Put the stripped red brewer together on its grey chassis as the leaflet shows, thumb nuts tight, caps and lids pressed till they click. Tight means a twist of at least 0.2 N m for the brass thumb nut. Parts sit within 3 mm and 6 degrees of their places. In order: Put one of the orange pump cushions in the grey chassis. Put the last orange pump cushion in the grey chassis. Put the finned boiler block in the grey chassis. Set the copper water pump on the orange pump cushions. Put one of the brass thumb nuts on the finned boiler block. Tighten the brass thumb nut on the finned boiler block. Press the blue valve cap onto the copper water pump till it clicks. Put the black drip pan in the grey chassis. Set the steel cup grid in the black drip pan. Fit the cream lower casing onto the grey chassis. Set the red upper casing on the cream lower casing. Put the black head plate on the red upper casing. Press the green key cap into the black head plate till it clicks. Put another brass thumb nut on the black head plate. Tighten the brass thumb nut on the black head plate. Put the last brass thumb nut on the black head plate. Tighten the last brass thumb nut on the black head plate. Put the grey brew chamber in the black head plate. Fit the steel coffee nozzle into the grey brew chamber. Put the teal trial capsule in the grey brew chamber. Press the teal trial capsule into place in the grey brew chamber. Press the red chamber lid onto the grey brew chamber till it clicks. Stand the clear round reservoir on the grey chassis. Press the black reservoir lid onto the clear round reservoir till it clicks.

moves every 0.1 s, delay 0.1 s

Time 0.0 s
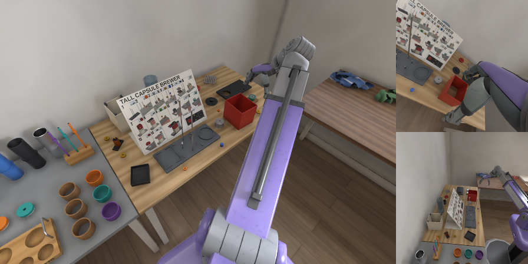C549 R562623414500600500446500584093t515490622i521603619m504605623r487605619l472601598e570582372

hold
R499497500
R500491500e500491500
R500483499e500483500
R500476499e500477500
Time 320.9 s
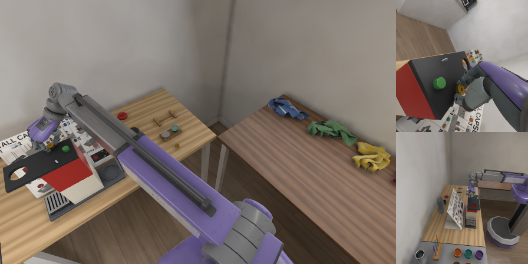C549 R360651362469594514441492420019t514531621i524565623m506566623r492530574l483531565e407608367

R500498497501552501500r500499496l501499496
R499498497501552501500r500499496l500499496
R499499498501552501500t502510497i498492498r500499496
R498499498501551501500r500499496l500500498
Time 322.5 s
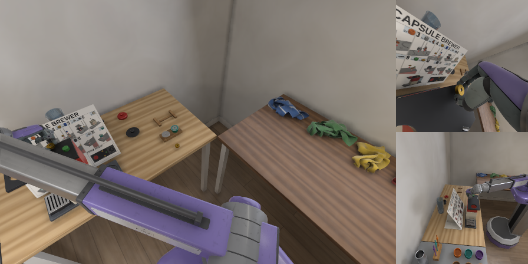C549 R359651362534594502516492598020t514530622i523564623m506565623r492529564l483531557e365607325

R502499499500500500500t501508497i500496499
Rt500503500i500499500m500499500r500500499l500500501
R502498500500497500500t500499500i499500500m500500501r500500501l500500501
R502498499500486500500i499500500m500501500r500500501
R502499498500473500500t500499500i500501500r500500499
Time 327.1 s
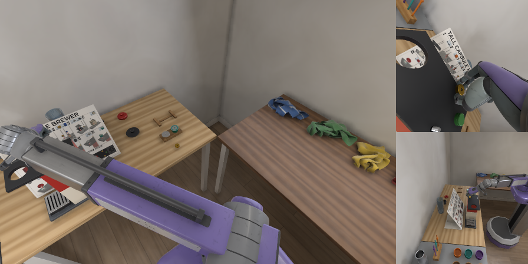C549 R359652362521594526436493576019t515531622i524565623m506566623r492528566l483531557e393608321

R499499503501554499500
R499499503501554499500
R500499503501548499500
R501499501501531499500
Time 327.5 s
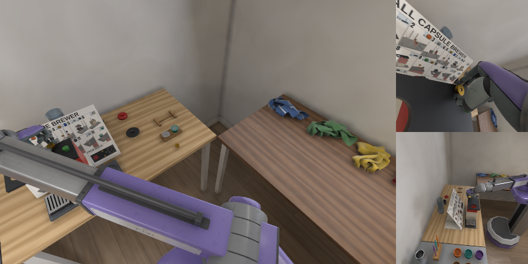C549 R359651362533594506505492600020t515530622i524564623m506565623r492529564l484531556e369607324

hold
hold
hold
Rt502506498i500497499m500497499
R501499499500498499500t499500500i500499500m500499500r500500501
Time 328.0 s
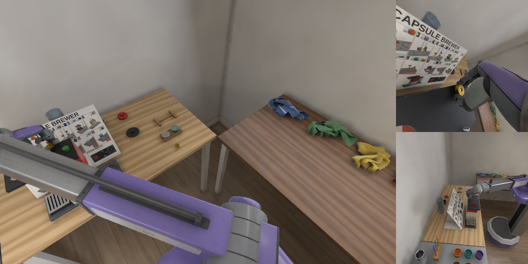C549 R359651362534594502516492598020t515530622i524564623m506565623r492529564l484531556e365607325

R502499499500486499500t500499500i500501500m500501500r500500501
R502499498500473500500t500499500r500500499
R503499497500460501500t500499500i500501500m500501500r500500499
R504499497500452501500t499499500i500501500m500501500
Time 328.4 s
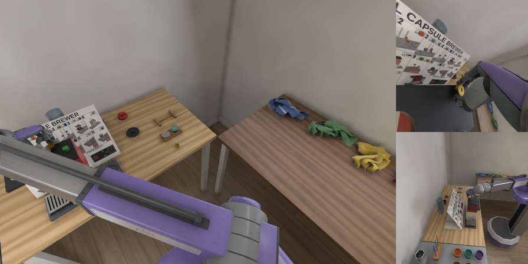C549 R358651362533594511489492599023t515528622i524566623m506567623r493529565l484531556e376607321

R505499497500449501500t499497500i500504500m500502500
R505499498501448501500i500502499
R505499499501447501500t500496500
R506499499500447501500
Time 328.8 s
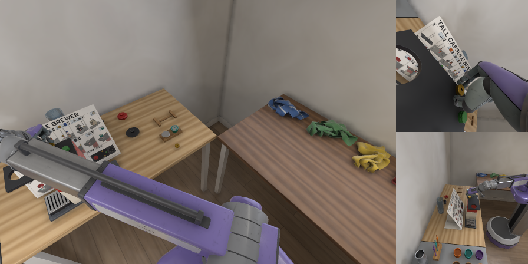C549 R359652362520594529431493572027t514526622i524568623m506568623r493529565l484531556e394608321

R506498501500448502500
R505498502500449502500
R505499503499448501500
R504499503499447501500t500501500
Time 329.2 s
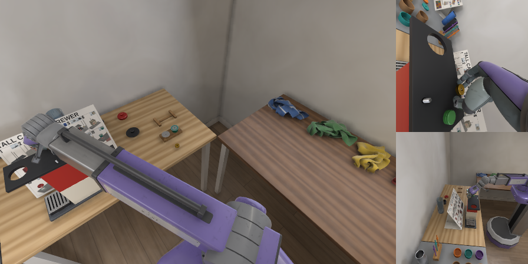C549 R360652361495593535400493505029t514524621i524568622m506569623r493529565l484531556e412608334

R503498504499448502500
R503498504499448501500t501502500
R502498504499447500500r499500500l500500501
R501498504499448500500i500501501r499500504l499500502
